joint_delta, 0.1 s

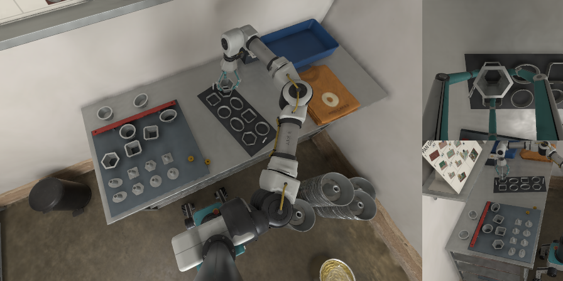R joints 110 43 -111 54 -75 88 23, 694 -362 65, 0 0 -100, -97 25 0, 60, tips 0 -35 199, 32 19 199, -32 18 199. Torso joints 276. Base. Camera 118 -31 914, 33 -13 -93, -38 -92 0

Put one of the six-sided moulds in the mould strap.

R498502500504498496502485t500506499i489494498m511494498 B500500500
